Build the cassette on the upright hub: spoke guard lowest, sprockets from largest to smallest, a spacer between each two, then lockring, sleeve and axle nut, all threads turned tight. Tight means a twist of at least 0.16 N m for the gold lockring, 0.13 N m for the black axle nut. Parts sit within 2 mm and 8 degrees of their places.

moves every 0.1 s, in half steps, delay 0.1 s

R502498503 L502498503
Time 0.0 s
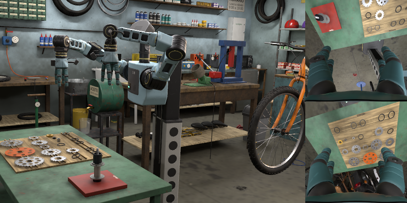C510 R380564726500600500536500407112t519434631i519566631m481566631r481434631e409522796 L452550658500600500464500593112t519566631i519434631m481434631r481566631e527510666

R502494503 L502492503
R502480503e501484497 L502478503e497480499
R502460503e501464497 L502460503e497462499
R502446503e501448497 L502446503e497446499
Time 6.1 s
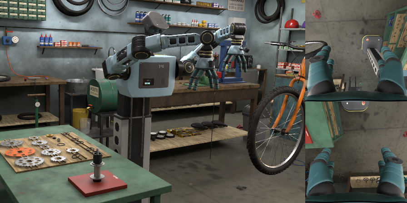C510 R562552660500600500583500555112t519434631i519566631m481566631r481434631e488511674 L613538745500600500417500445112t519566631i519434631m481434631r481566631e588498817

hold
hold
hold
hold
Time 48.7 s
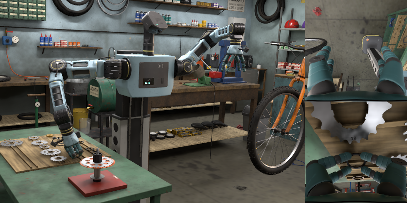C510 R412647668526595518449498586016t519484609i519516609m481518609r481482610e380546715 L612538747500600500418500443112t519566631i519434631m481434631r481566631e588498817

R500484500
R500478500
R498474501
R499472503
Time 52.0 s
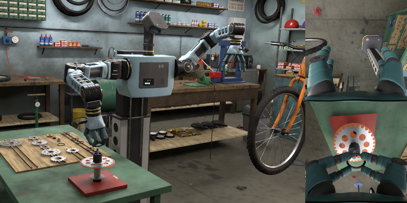C510 R448611594510599507449500586015t519484608i519516609m481518610r481482610e413544660 L613538746500600500418500443112t519566631i519434631m481434631r481566631e588499818

R497530499
hold
R499504503
hold
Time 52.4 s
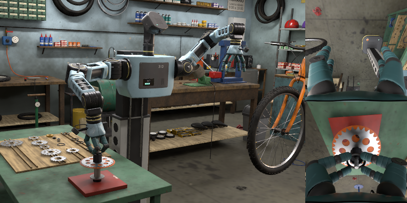C510 R448616594509599506449500586015t519484608i519516609m481518610r481482610e413545660 L613538746500600500418500443112t519566631i519434631m481434631r481566631e588499818

hold
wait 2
R498498504
hold
hold
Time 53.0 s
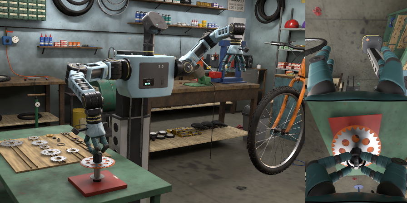C510 R448616594509599505449500586015t519484608i519516609m481518610r481482610e413545660 L613538746500600500418500443112t519566631i519434631m481434631r481566631e588499817

hold
Rt500502500r500506496
hold
hold
R501502502
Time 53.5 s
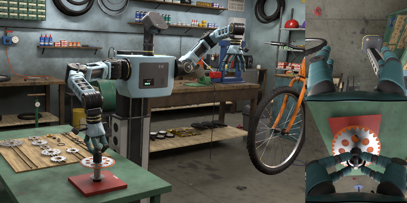C510 R448616594509599505449500586015t519484609i519516609m481518610r481482610e413545660 L613538746500600500418500443112t519566631i519434631m481434631r481566631e588499817

R502506503
R502508503
hold
R502504503
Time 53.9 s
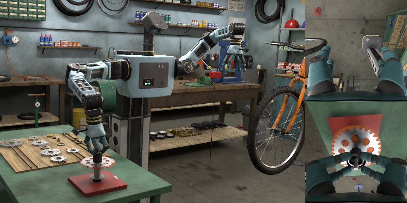C510 R448617594509599505449500586015t519484609i519516609m481518610r481482610e413545660 L613538746500600500418500443112t519566631i519434631m481434631r481566631e588499817

hold
R505500504498500504500
R502500503495500508500
R502500503494500510500
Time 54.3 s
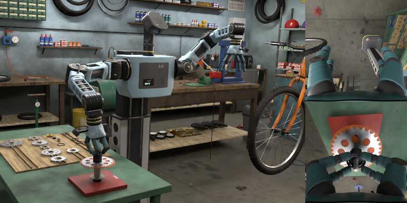C510 R448618594508600505449500586015t519484609i519516609m481518610r481482610e413545660 L612538746500600500418500443112t519566631i519434631m481434631r481566631e588499817

R502502503493500511500
R501500502
hold
hold
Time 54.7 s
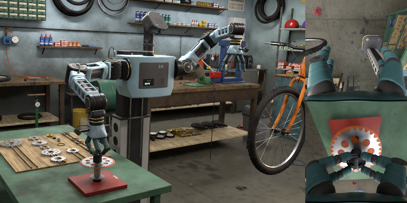C510 R448618594503600502449500586015t519484609i519516609m481518610r481482610e413545660 L612538746500600500418500443112t519566631i519434631m481434631r481566631e588499817

hold
R499508503
R499518503
R499526503499500503500
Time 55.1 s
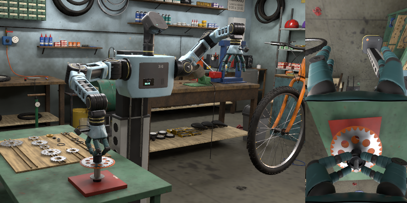C510 R448620594503600501449500586015t519484609i519516609m481518610r481482610e413545660 L612538747500600500418500443112t519566631i519434631m481434631r481566631e588499817

R501528502
R501526502
R499524503498500501500i500498499m500496498r500505497
R499516503t500501500i500499500m500499499r500502499
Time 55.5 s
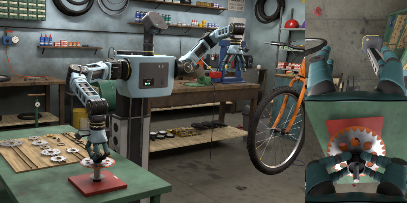C510 R448624594501600501449500586015t519484609i519516609m481518610r481482610e415547659 L612538746500600500418500443112t519566631i519434631m481434631r481566631e588499817

Rt500499500i500501500m500501500r500499500
Rt500496500i500503500m500503500r500496500
Rt500494500i500506500m500506500r500494500
R499498503t500494500i500506500m500504500r500496500
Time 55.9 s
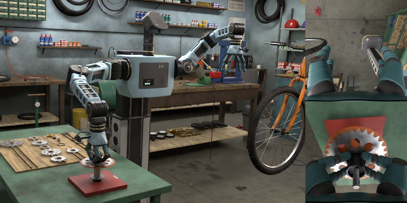C510 R448626594501600501449500586022t519481609i519519609m481521610r481479610e415547659 L613538747500600500418500443112t519566631i519434631m481434631r481566631e588499817

hold
hold
R499496503
R499482503
R499466503
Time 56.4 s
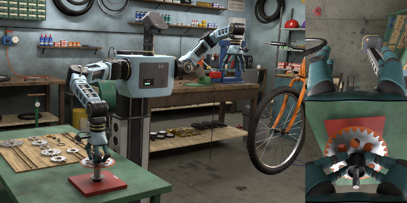C510 R448625594501600501449500586029t519477609i519523609m481523610r481477610e414547659 L613538746500600500418500443112t519566631i519434631m481434631r481566631e588499817

R501442502
R501422502
R501410502
R499406503
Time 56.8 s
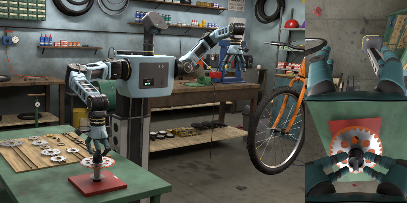C510 R448614594501600500449500586030t519477609i519523609m481523610r481477610e412544660 L613538746500600500418500443112t519566631i519434631m481434631r481566631e588499817

R498414501
R498428501501500502500
R499452503
hold
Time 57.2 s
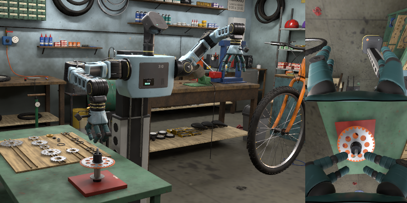C510 R448601594501600500449500586030t519477609i519523609m481523610r481477610e411541661 L613538747500600500418500443112t519566631i519434631m481434631r481566631e588499817

hold
hold
hold
Rt500498502i500502502m500501502r500498502
Rt500489512i500511512m500510512r500489512
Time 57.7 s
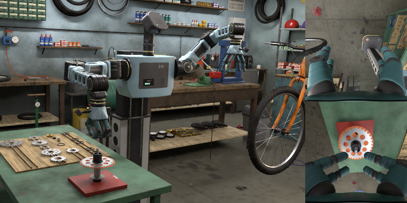C510 R448600594501600501449500586030t519477610i519523609m481524610r481477610e411541661 L613538746500600500418500443112t519566631i519434631m481434631r481566631e588499817

Rt500476520i500527521m500526520r500474520
Rt500464518i500534519m500534519r500466519
Rt500470509i500531510m500531510r500469510
hold
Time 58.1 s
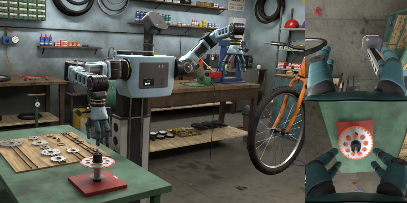C510 R448600594501600501449500586100t519440632i519556631m481556631r481444631e411541661 L613538746500600500418500443112t519566631i519434631m481434631r481566631e588499817

Rt500494500i500510500m500510500r500490500
Rt500498500
hold
R492498507t500512500i500488500m500489500r500512500
R479498519i500488500
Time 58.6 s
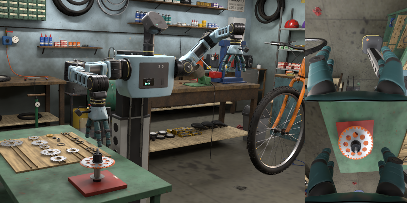C510 R448600594501600501449500586110t519437632i519564632m481564632r481436632e411541661 L613538746500600500418500443112t519566631i519434631m481434631r481566631e588499817

R460500535501500497500t500510499i500489499m500490499
R443500553t500510499i500490499m500490499r500509499
R426502567502498496500t500511500i500489500m500489500r500510500
R412502578502498496500t500512500i500488500m500489500r500511500
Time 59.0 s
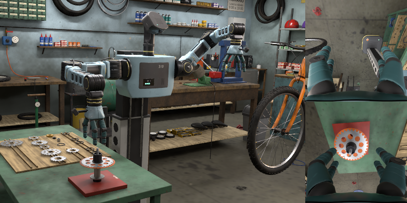C510 R440601601502600501449500586080t519453631i519549631m481549631r481450631e402542668 L613538747500600500418500443112t519566631i519434631m481434631r481566631e588499817

R402504589504498495500t500512500i500488500m500488500r500511500
R396508592504498495500t500512500i500488500m500489500r500511500
R396512595506498494500t500512500i500488500m500489500r500511500e436516603
R397518594t500512500i500488500m500488500r500511500e444520605
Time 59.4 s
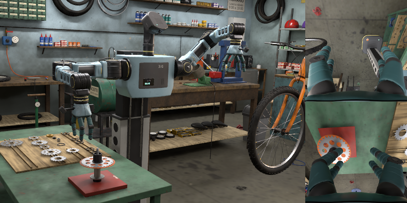C510 R426602614504600502448501586054t519466631i519537631m481538631r481461632e389544684 L612538747500600500418500443112t519566631i519434631m481434631r481566631e588499817

R397522594506498494500t500507500i500488500m500488500r500512500e452520608
R397524594t500505500i500495500m500489500r500512500e463520606
R396526595506498494500t500504500i500495500m500494500r500506500
R397526594t500502499m500498499r500502499
